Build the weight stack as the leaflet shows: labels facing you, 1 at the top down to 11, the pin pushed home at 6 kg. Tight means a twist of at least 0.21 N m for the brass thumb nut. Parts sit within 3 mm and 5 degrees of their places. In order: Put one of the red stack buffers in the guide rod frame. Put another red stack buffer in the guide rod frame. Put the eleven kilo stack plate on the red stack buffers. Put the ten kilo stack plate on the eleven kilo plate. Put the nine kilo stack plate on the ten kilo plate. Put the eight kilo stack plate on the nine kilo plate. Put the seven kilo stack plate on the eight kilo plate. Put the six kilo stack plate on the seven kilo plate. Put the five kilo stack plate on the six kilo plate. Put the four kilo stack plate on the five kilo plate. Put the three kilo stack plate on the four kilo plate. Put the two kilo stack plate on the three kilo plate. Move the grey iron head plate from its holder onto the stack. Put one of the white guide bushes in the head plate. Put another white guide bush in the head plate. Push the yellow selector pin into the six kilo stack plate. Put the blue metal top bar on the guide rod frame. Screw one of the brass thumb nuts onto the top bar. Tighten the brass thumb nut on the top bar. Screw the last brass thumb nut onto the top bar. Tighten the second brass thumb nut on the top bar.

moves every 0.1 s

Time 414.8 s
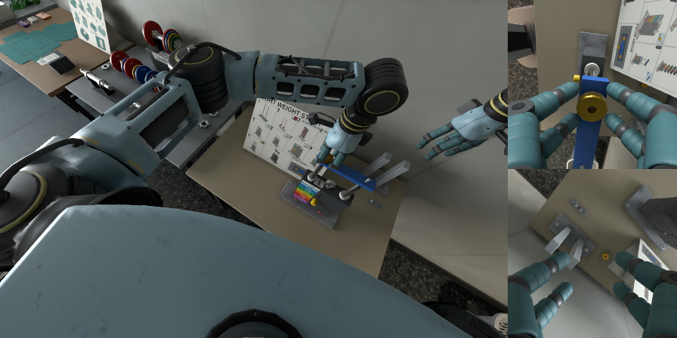C563 R619597313500600500402500482044t518470631i519530631m481530631r481470631e616554238 L546602311500600500537500593026t518521631i519479631m481479631r481522631e470550320

L499499499500428501500
L499499499500428501500
L498499499500428500500
L498500499500429500500
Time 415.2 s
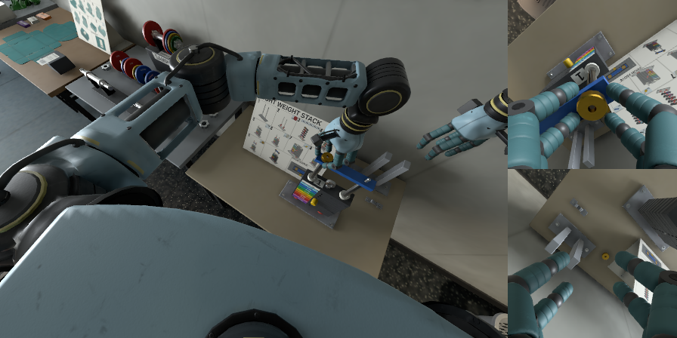C563 R619597313500600500402500482044t518470631i519530631m481530631r481470631e616554238 L547602311499600500458500591026t518521631i519479631m481479631r481521631e471550320

L498500500501429500500
L498499500500429500500e502502499
L498499499500429500500
L498499499500429500500
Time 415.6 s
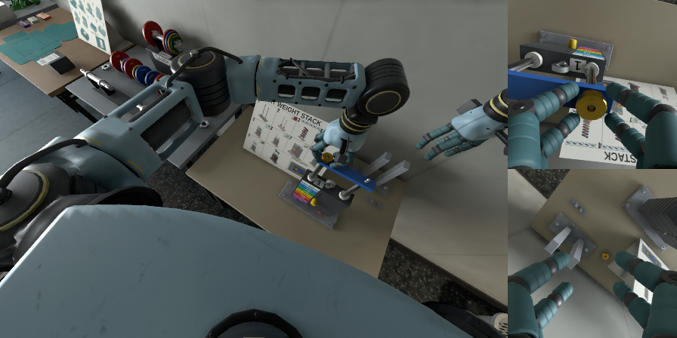C563 R619597313500600500402500482044t518470631i519530631m481530631r481470631e616554238 L546602311499600500405499532026t518521631i519479631m481479631r481521631e471552320

L498500499500429500500e500501500
L499499500500428500500
L499499500501428500500
L498499499500429500500
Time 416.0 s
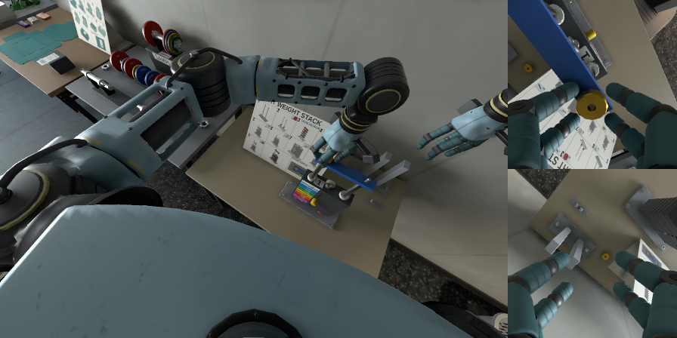C563 R619597313500600500402500482044t518470631i519530631m481530631r481470631e616554238 L547602311499600499412499453026t518521631i519479631m481479631r481521631e471552320

L498500499500429500500
L498499499500429500500e499502500
L498499499501428500500
L498500499501429500500
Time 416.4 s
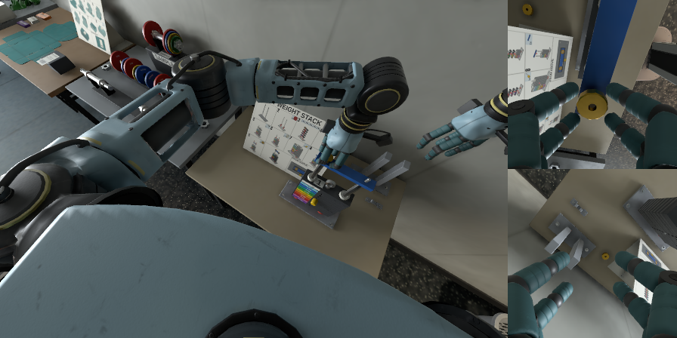C563 R619597313500600500402500482044t518470631i519530631m481530631r481470631e616554238 L546602311500600499474499404026t518521631i519479631m481479631r481521631e470553320

L499500499501429500500
L499500499500429500500
L499499499500429500500
L498499499500428500500e501504499
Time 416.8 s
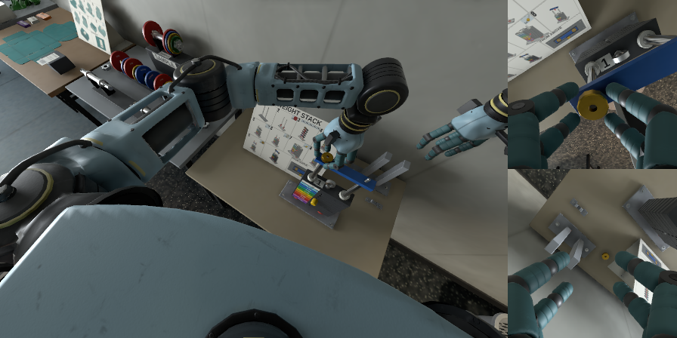C563 R619597313500600500402500482044t518470631i519530631m481530631r481470631e616554238 L547602311500600499552499415026t518521631i519479631m481479631r481521631e471555319

L498499499501441500500
L498499500501462500500
hold
hold
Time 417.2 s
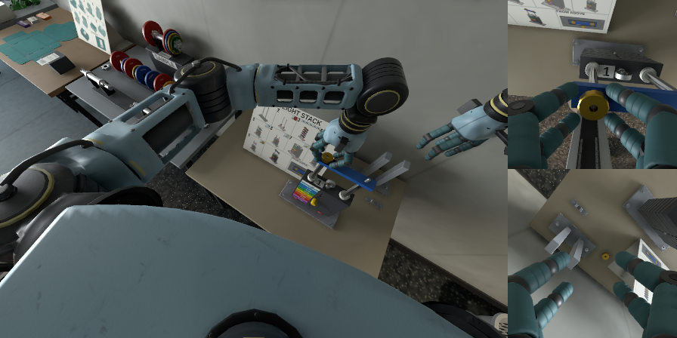C563 R619597313500600500402500482044t518470631i519530631m481530631r481470631e616554238 L546602311500600500588500452026t518521631i519479631m481479631r481521631e471556319

hold
hold
L498500499500501500500t500496500i500504500m500505500r500495500
L498500499500502500500
L498500499500504500500t500496500i500504500m500505500r500495500
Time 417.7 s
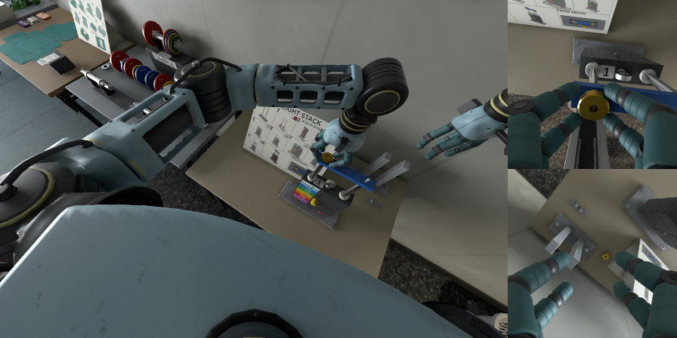C563 R619597313500600500402500482044t518470631i519530631m481530631r481470631e616554238 L546602311500600500588500452021t518518631i519481631m481482631r481518631e471556319

L499500499500506499500t500496500i500504500m500505500r500495500
L499499499500509499500t500496500i500504500m500504500r500495500
L498499499500515500500t500496500i500504500
L498499499500531500500t500495498i500509497m500509497r500490496
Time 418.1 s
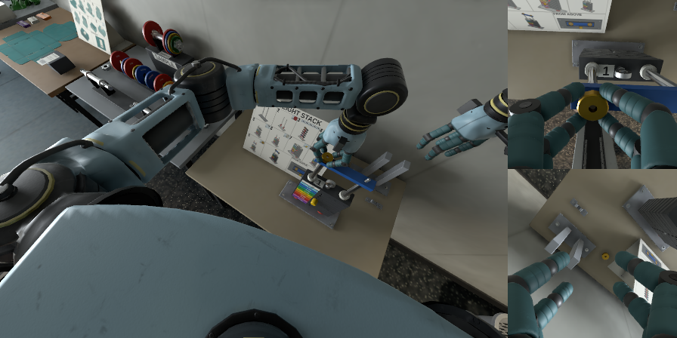C563 R619597313500600500402500482044t518470631i519530631m481530631r481470631e616554238 L547602311501600500583500444013t518514631i519485631m481486631r481514632e470556319

L498500499500549500500t500485493i500523489m500524488r500475487
L498500499500562500500t500482490i500528484m500529483r500470482e502494500
L498499499500568500500t500485492i500523487m500524486r500475485
L498498499500570500500t499486494i500522488m500521488r500477487
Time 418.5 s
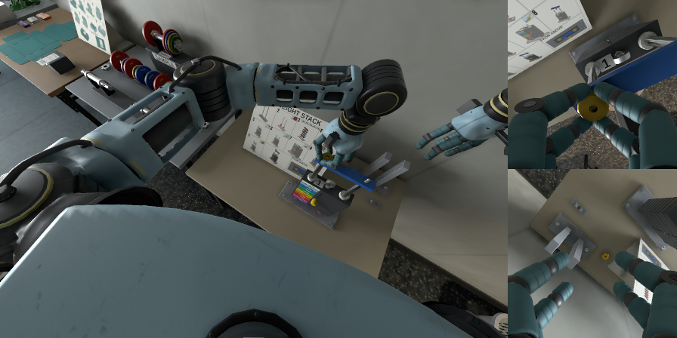C563 R619597313500600500402500482044t518470631i519530631m481530631r481470631e616554237 L546603311500600500536500407002t520509628i519491629m481493629r481509629e470555319

L498498499499571500500t499488495i500520490m500519490r500479489
L498498499499571500500t499489496i500519491m500518491r500480490
L498498499499571500500t499491496i500517492m500515492r500482491e501494500
L498498499500571499500t499493497i500514493m500513493r500485493
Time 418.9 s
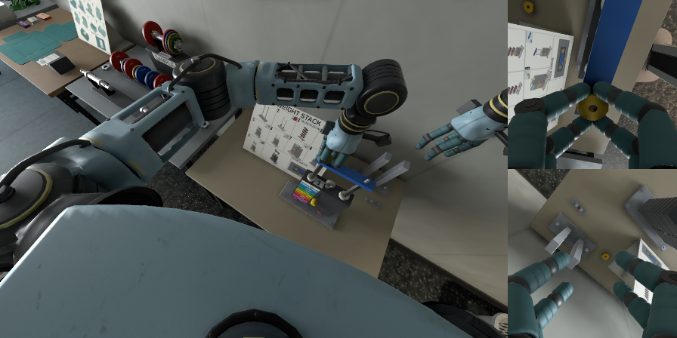C563 R619597313500600500402500482044t518470631i519530631m481530631r481470631e616554237 L546603311499600499457499410002t520509629i519490630m481493629r481509629e470554319

L498498499500571499500t498496498i500511495m500509495r500489495
L498498499500571500500t498497499i500508497m500506497r500492497
L498498499500571500500t499499500i500506498m500505498r500494498
L498499499500571500500i500505498m500505498e503496499
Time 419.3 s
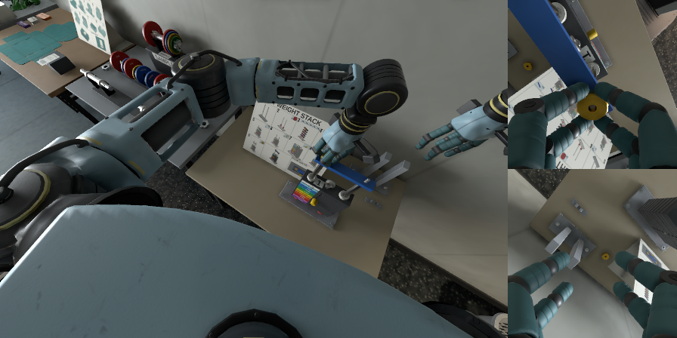C563 R619597313500600500402500482044t518470631i519530631m481530631r481470631e616554237 L546602311499600500405499469005t520510630i519489630m481491630r481509630e470553319

L498499499500571500500m500504498r500495498
L497499499500571500500t499499500i500504499m500503499r500496499
L497499499500571500500t499500500i500503499m500502499r500497499
L497499499500571500500t499501500i500502499m500501499r500498499e502495500
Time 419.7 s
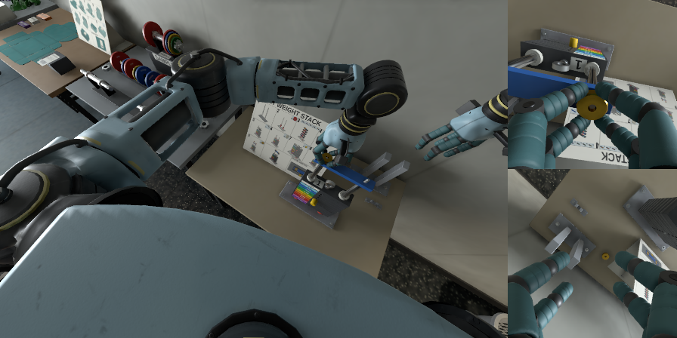C563 R619597313500600500402500482044t518470631i519530631m481530631r481470631e616554237 L546603311499600500412500547006t520510630i519488630m481490630r481510630e470552320

L497499499500570500500i500501499m500500499r500499499
L497499499500570500500t499502500m500499500r500500499
L497499499500571500500t499500500i500503499m500502499r500498499
L497499499500571500500t499497499i500508498m500507498r500493498
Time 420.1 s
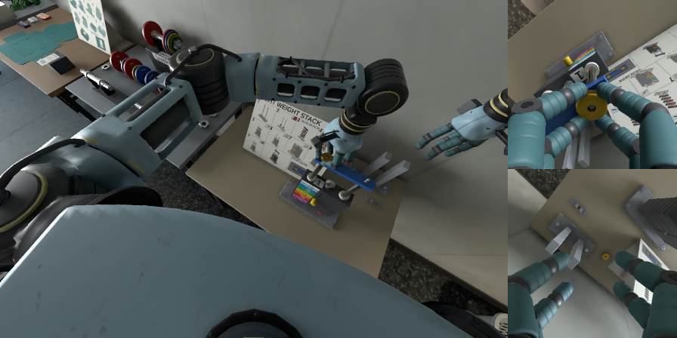C563 R619597313500600500402500482044t518470631i519530631m481530631r481470631e616554237 L546602311499600500472500596009t519512630i519487630m481489630r481510630e470550320

L497499499500571500500t500492497i500513495m500512495r500488495e500495500
L497499499500571500500t500491496i500516493m500515493r500485493
L497499499500571500500t500492497i500513494m500513494r500487494
L497499499500571500500t499495498i500510496m500509496r500490496
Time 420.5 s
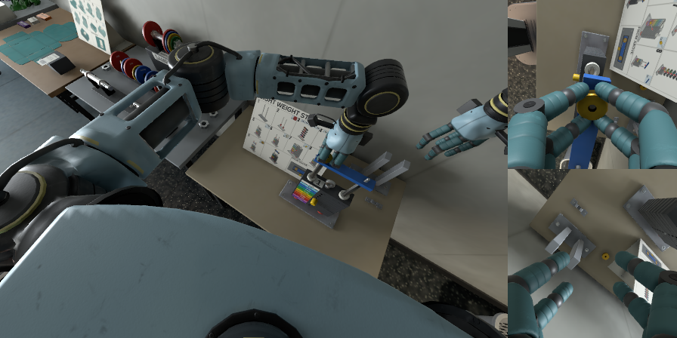C563 R619597313500600500402500482044t518470631i519530631m481530631r481470631e616554238 L546602311499600500550500586005t519510629i519489630m481492629r481509630e470549320

L497498500500571499500t499496499i500508497m500507497r500492497
L497498500500571499500t499497499i500506497m500506498r500493497
L497499500500567500500t499498499i500505498m500504498r500494497e500496500
L497499500500548500500t499499500i500504499m500503499r500496498
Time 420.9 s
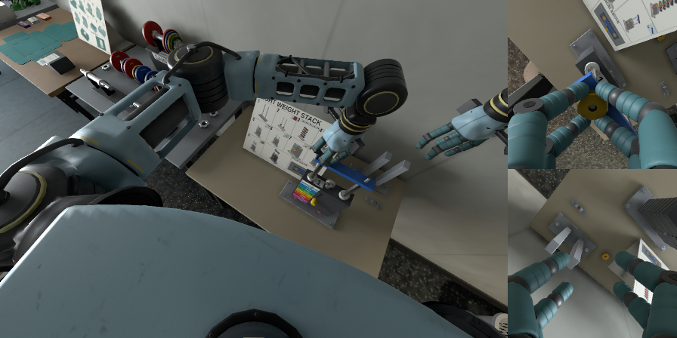C563 R619597313500600500402500482044t518470631i519530631m481530631r481470631e616554238 L546602311500600500597500524006t519511630i519489630m481491630r481510630e470549320

L498499500500526500500i500502499m500502499r500497499
Li500503499
L498499500
Lt500499499i500502499m500501499
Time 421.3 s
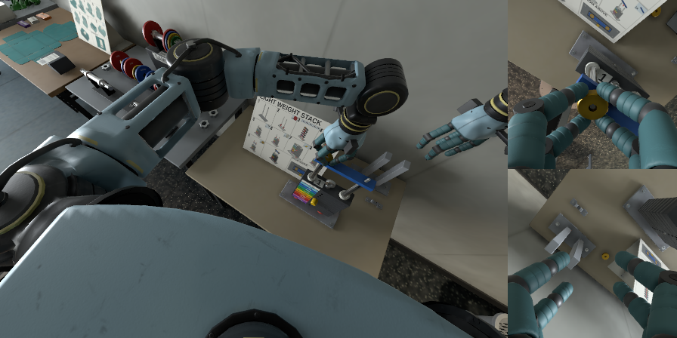C563 R619596313500600500402500482044t518470631i519530631m481530631r481470631e616554238 L547602311500600500600500501007t519512631i519488630m481491630r481511631e470548320

Li500501500r500498499
L498499500500497500500t500501500i500500499m500499500r500499499
L498499500500493500500t499504501i500497500m500495501r500504500
L498499500500479500500t499508501i500493501m500491501r500508501
L498499500500459500500t499508501i500492501m500490501r500510501
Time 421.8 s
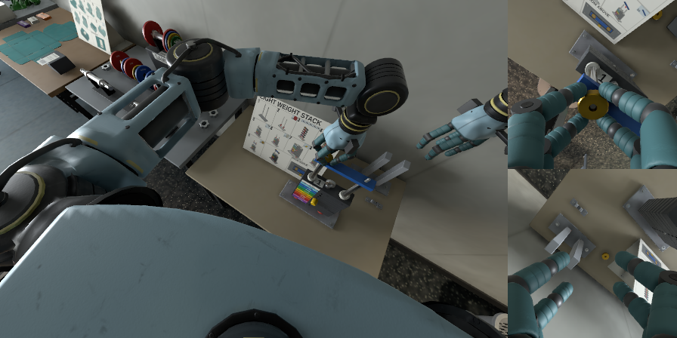C563 R619596313500600500402500482044t518470631i519530631m481530631r481470631e616554238 L546602311500600500600500509013t519515631i519486630m481487631r481514631e470548320

L498499500500442500500t500506500i500493500m500491500r500509500
L499499499501433500500i500496500m500495500
L499499499501430500500m500498500r500502500e501501499
L499500498500429500500
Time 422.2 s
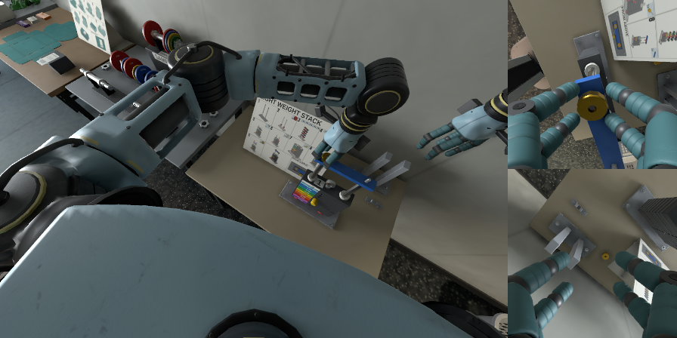C563 R619597313500600500402500482044t518470631i519530631m481530631r481470631e616554238 L547602311500600501571500570025t519521631i519479631m481479631r481522631e470549320

L498500499500429500500r500499500
L498500499500429500500e502501499
L498500500500429500500
L498499499500428500500
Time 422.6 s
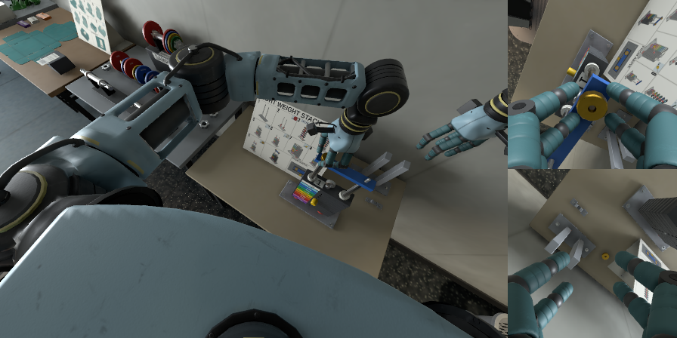C563 R619597313500600500402500482044t518470631i519530631m481530631r481470631e616554238 L546602311499600500498500600026t519521631i519479631m481479631r481521631e471550320

L498499499500428500500
L499499499500428500500e502501499
L499499499500429500500
L499499500500429500500
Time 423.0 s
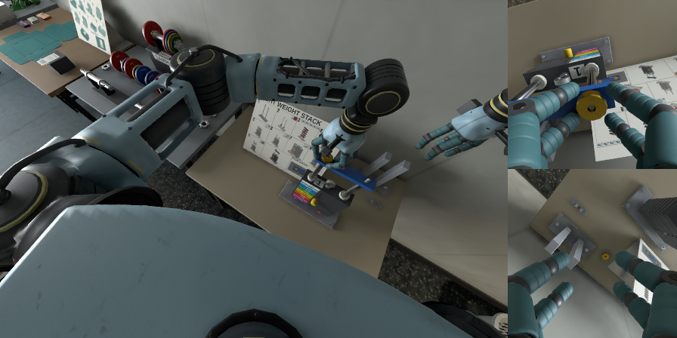C563 R619597313500600500402500482044t518470631i519530631m481530631r481470631e616554238 L547602311499600500425499567026t519521631i519479631m481479631r481521631e471551320

L498500500500429500500
L498500500500429500500
L498500499500429500500e500501500
L498499499500429500500
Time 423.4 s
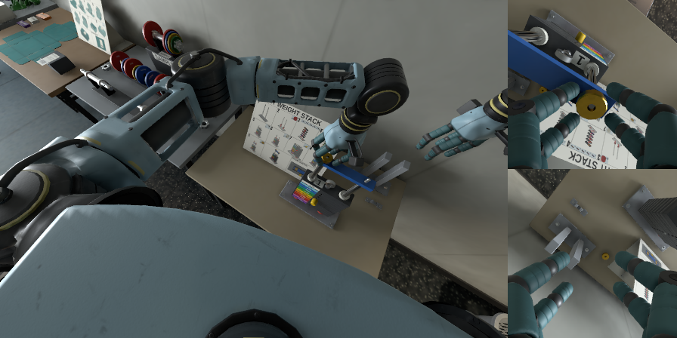C563 R619597313500600500402500482044t518470631i519530631m481530631r481470631e616554238 L546602311499600499400499492026t519521631i519479631m481479631r481521631e471552320

L498499499501428500500
L498499499500428500500
L498500499500428500500
L499500499500429500500
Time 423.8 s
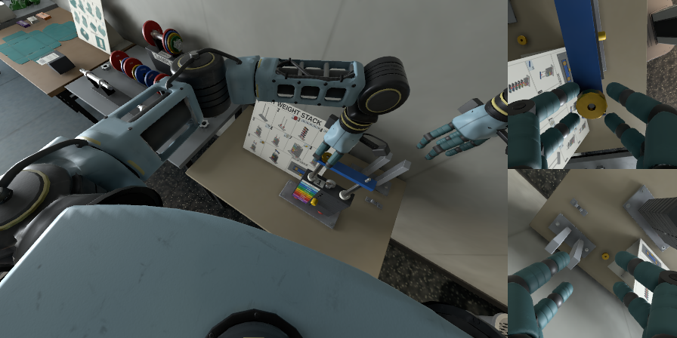C563 R619596313500600500402500482044t518470631i519530631m481530631r481470631e616554238 L546602311499600499438499422026t519521631i519479631m481479631r481521631e470552320

L499499499501429500500e501502499
L499499499501429500500
L498499499500429500500
L498500499500429500500
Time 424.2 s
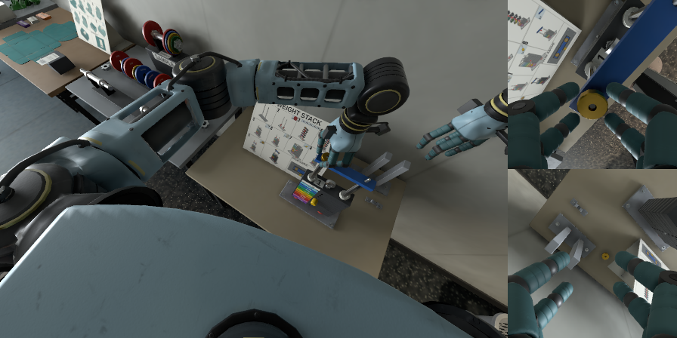C563 R619597313500600500402500482044t518470631i519530631m481530631r481470631e616554238 L547602311500600499514499401026t519521631i519479631m481479631r481521631e471554319

L498500500500429500500e501504499
L498499500501429500500
L498499499501441500500
L498500499501462500500
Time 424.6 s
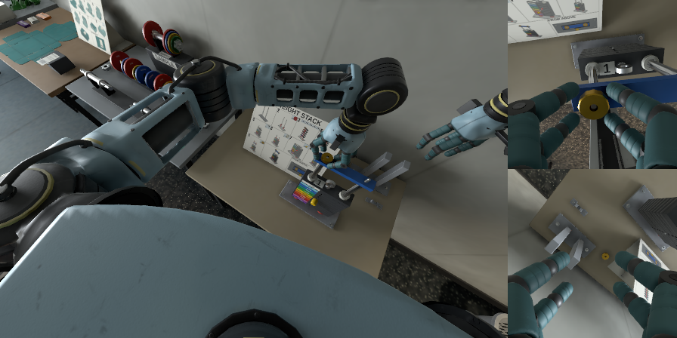C563 R619597313500600500402500482044t518470631i519530631m481530631r481470631e616554238 L546602311500600500580500440026t519521631i519479631m481479631r481521631e470556319

hold
hold
L499499499
hold
Lt500495500i500504500m500505500r500495500
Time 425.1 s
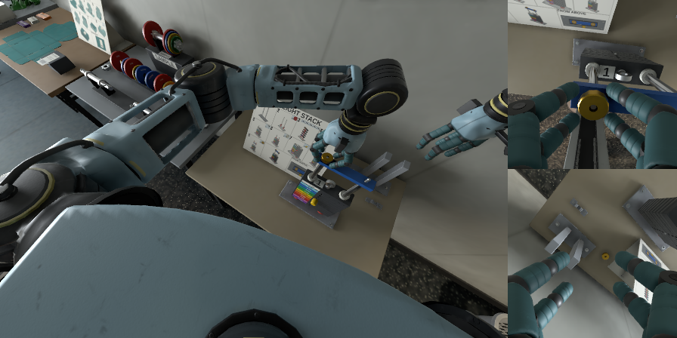C563 R619597313500600500402500482044t518470631i519530631m481530631r481470631e616554238 L547602311500600500588500453026t519521631i519479631m481479631r481521631e471556319

L498500499500501499500
L498500499500502499500t500495500i500504500r500495500
L498501499500504500500t500495500i500504500m500505500r500495500
L498500499500505500500t500496500i500504500m500505500r500495500
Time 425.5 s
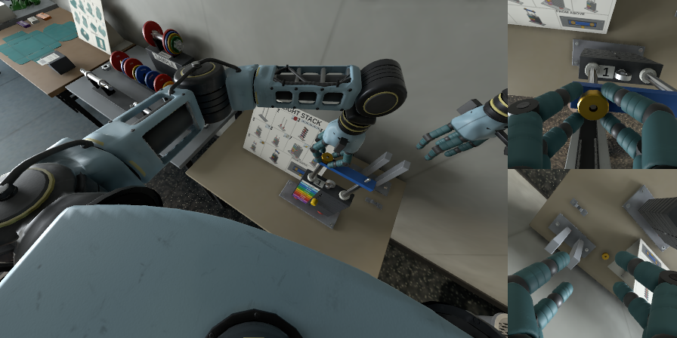C563 R619597313500600500402500482044t518470631i519530631m481530631r481470631e616554238 L546602311501600500587500451016t519516631i519483631m481484631r481516631e470556319

L499500499500509500500t500497499i500504499m500505499r500495499
L498499499500514500500t500488495i500518492m500518492r500482492
L498499500500530500500t500488495i500518492m500518492r500482492
L498499500500547500500t500489495r500483492e500493501
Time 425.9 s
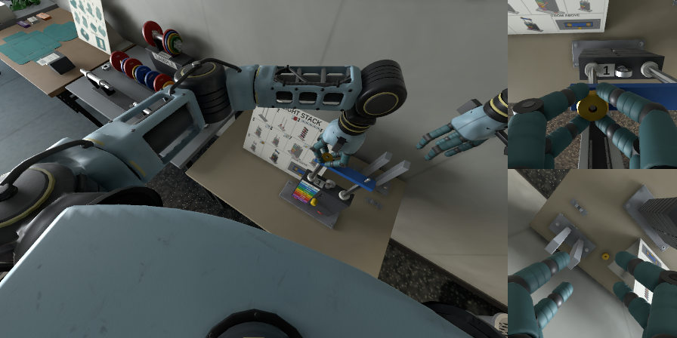C563 R619597313500600500402500482044t518470631i519530631m481530631r481470631e616554238 L546603311500600500578500438005t519510630i519490629m481491629r481511630e470556319

L498499500500560500500i500515493m500514493r500484492
L498499499500565500500t499491496m500514493
L498498499500566500500r500483492
L498498499499567500500i500515492
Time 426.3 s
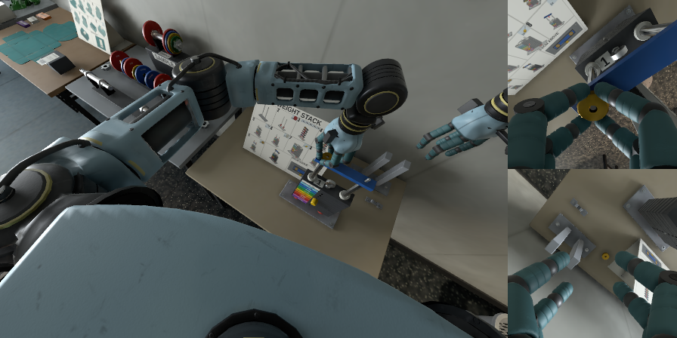C563 R619596313500600500402500482044t518470631i519530631m481530631r481470631e616554238 L546602311500600500520500402003t519509629i519490629m481491629r481510630e470554320

L498498499499567500500
L498498499500567500500i500514493m500513493r500485492e500494500
L498498499500567499500
L498498499500567499500t499493497i500513494m500512494r500486493
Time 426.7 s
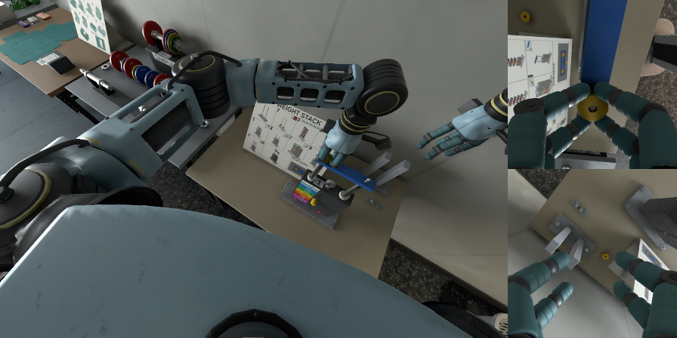C563 R619597313500600500402500482044t518470631i519530631m481530631r481470631e616554237 L546603311500600500447499415003t519509629i519490629m481491629r481510630e470553319

L498498499500567500500
L498498499500567500500
L498498499500567500500i500513494e503496499
L497498499500567500500m500511495r500487494
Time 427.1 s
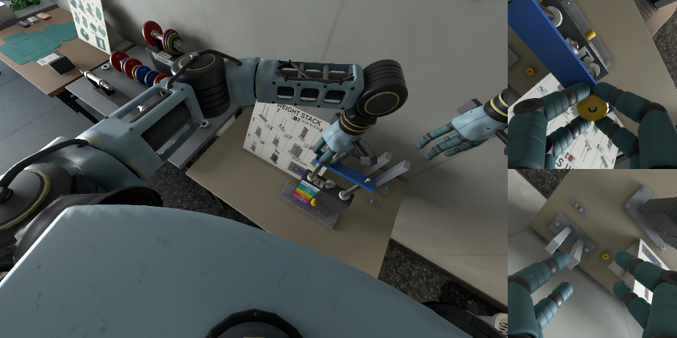C563 R619597313500600500402500482044t518470631i519530631m481530631r481470631e616554237 L546603311500600500403499476003t519509629i519490629m481491629r481510630e470552319

L497498499500567500500
L497498499500567500500
L497498499500567500500e501495500
L497498499500567500500t499494498i500512495
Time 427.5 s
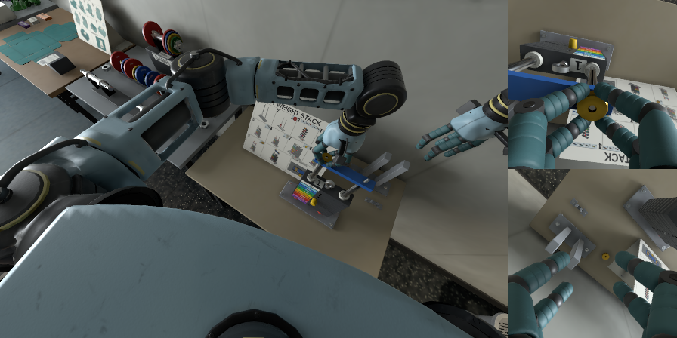C563 R619597313500600500402500482044t518470631i519530631m481530631r481470631e616554237 L546603311499600500413500549003t519509629i519490629m481491629r481510630e470552320

L497498499500567500500
L497498499500564500500
L497498499500546500500t499495498i500511495m500510495r500489495
Lt499496498i500509496m500508496r500490496
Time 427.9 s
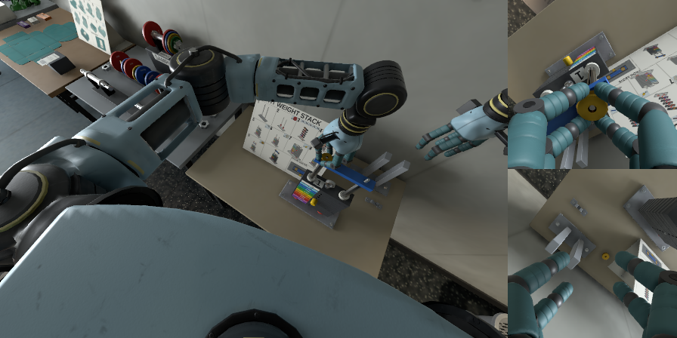C563 R619597313500600500402500482044t518470631i519530631m481530631r481470631e616554237 L546603311499600500466500594004t519509629i519489630m481491629r481510630e470551320

Lt499497499i500508497m500507497r500491497
Lt499498499i500507497m500506498r500492497
Lm500505498r500493497
Lt499498499i500506497r500493497
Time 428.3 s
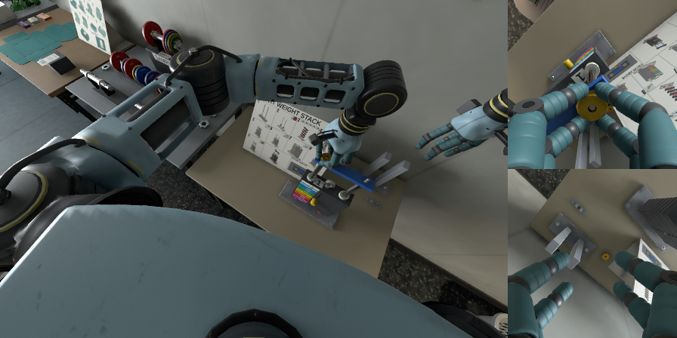C563 R619597313500600500402500482044t518470631i519530631m481530631r481470631e616554238 L546603311499600500474500596005t519510629i519488630m481490630r481511630e470551320

L497499499500513500500t499495497i500512495m500510495r500488494
L497499499500535500500t499490495i500518491m500516491r500482490e503497499
L497498499500543500500i500519491m500517491r500481490
L497498499500533500500
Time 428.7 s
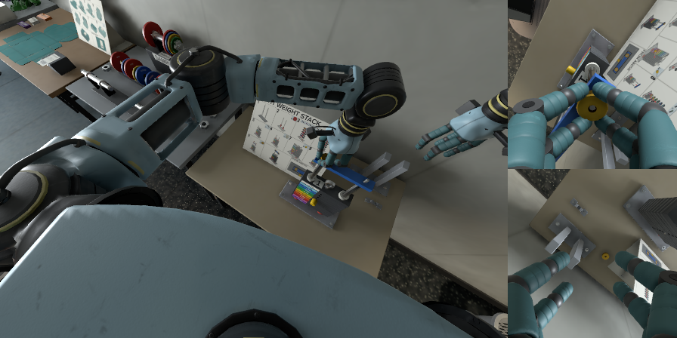C563 R619598313500600500402500482044t518470631i519530631m481530631r481470631e616555237 L546604310499600500506500600002t520507628i519489630m481494628r481509629e470551320

hold
hold
hold
hold
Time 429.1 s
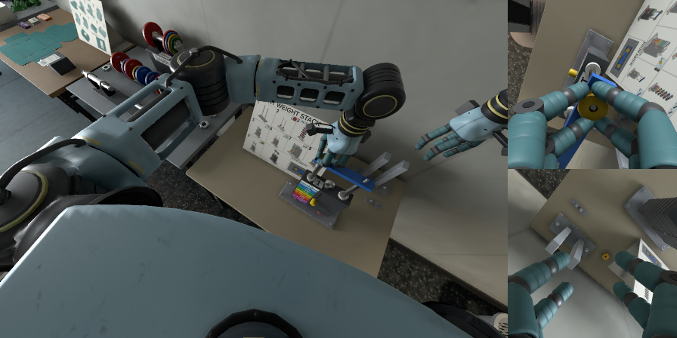C563 R619598313500600500402500482044t518470631i519530631m481530631r481470631e615554238 L546604310499600500515500599001t521507628i519489630m481495628r481508629e470551320

L497498501500520500500
L497498501500536500500
L497498501500535499500
L497497501501522499500t498492496i500520490m500513493r500483491
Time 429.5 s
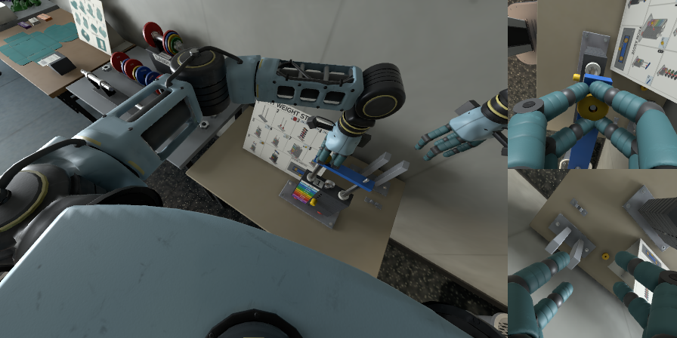C563 R619598313500600500402500482044t518470631i519530631m481530631r481470631e616554238 L546604311499600500544500590000t521505627i519489630m481496627r481508629e470551320

hold
hold
L497497501500501500500
hold
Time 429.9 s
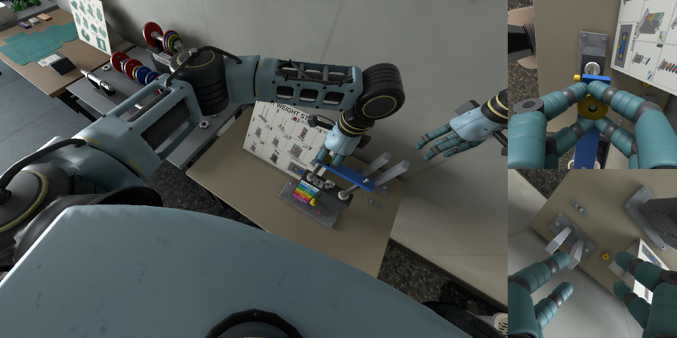C563 R619598313500600500402500482044t518470631i519530631m481530631r481470631e616555238 L546604311500600500548500588000t522503627i519489630m481497628r481508629e470551320

hold
hold
L497497500500512500500
L497497500500522500500
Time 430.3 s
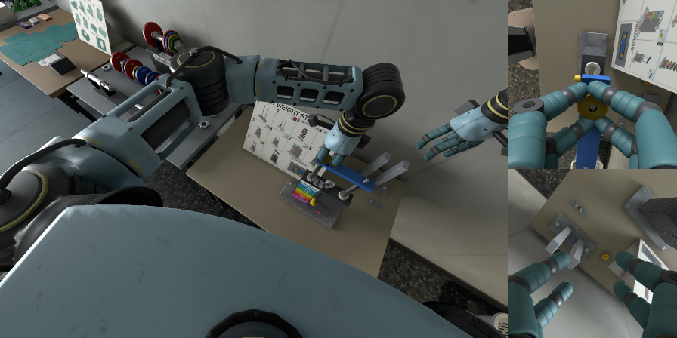C563 R619598313500600500402500482044t518470631i519530631m481530631r481470631e616555238 L546604311500600500552500585000t522503627i519489630m481497628r481508629e470551320

L497497501500522500500
Lt497495498i500521490r500481491
L497497501
hold
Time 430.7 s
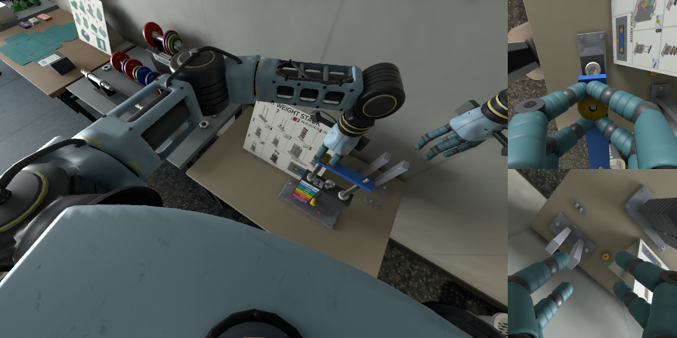C563 R619598313500600500402500482044t518470631i519530631m481530631r481470631e616555238 L546604311500600500565500576000t521500626i519490630m481497628r481508630e470551320

L497498501t497495498i500521490m500514492r500480490
hold
Lt499499500i500518492m500511494r500483492
Lt499510503i500505497m500498499r500497497
Lt499522505i500490500m500483502r500512501
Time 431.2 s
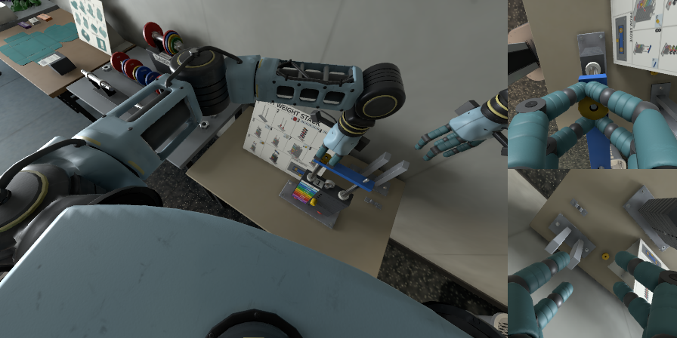C563 R619598314500600500402500482044t518470631i519530631m481530631r481470631e616555238 L546604311499600500565500576000t521501626i519490630m481496628r481509630e470551320

Lt499526505i500484501m500478503r500518501
Lt499528505i500483501m500475503r500519502
Lt498523502i500489500m500485501r500516500
Lt498506500i500496500m500495500r500506500
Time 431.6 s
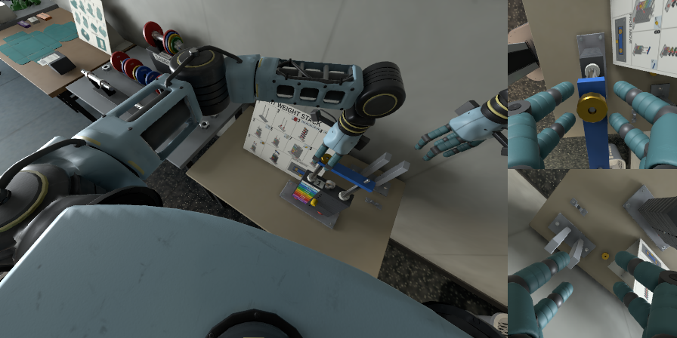C563 R619598313500600500402500482044t518470631i519530631m481530631r481470631e616555237 L547603311500600500565500576041t520531631i519474631m481473631r481528631e471551320

Lt499498500r500501500
Lr500497500
hold
hold
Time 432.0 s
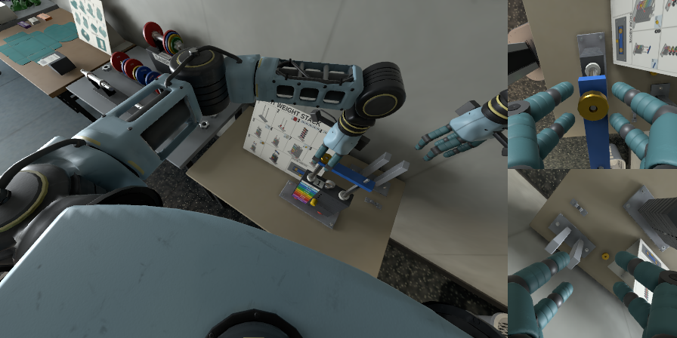C563 R619598313500600500402500482044t518470631i519530631m481530631r481470631e616555238 L546603311500600500565500576037t519527631i519474631m481473631r481527631e470551320

hold
hold
hold
L498488499
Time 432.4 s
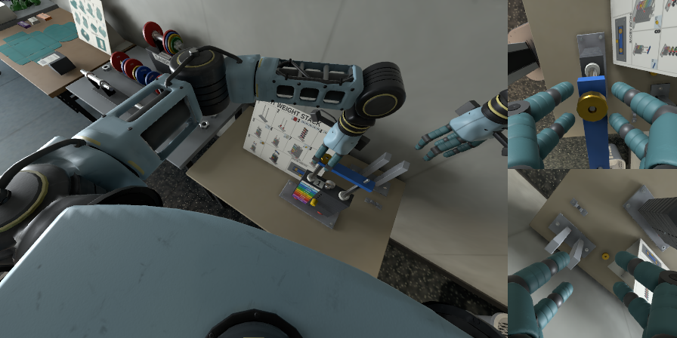C563 R619598313500600500402500482044t518470631i519530631m481530631r481470631e616554237 L546603311500600500565500576037t519527631i519474631m481473631r481526631e470551320

L498477499e501486501
L497467500
L494464501500499500500
L484466506500495501500
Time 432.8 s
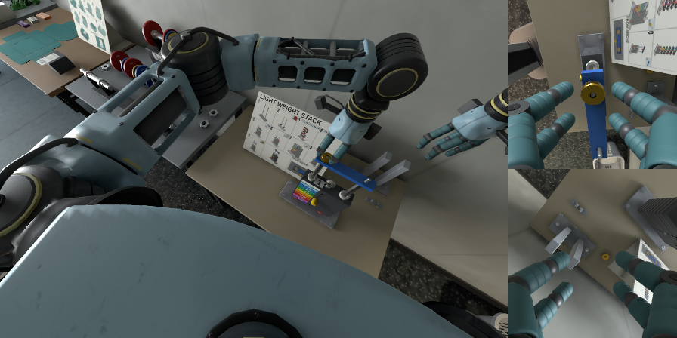C563 R619596313500600500402500482044t518470631i519530631m481530631r481470631e616554238 L546592311500600500565500576037t519527631i519474631m481473631r481526631e470545320

L471472512499490502500
L455482520498485503500
L443491527498480503500
L436499530498478503500e442503515
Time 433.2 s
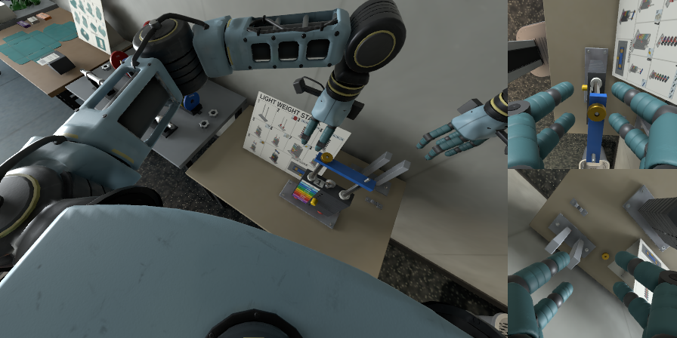C563 R619597313500600500402500482044t518470631i519530631m481530631r481470631e616554238 L532586318498600498551503586037t519527631i519474631m481473631r481526631e460543324

Re499500502 L433504532499477502500e438504510
L432507531499478501500e436506507
L432511531500478501500e435509502
L433512531500478501500e436509497
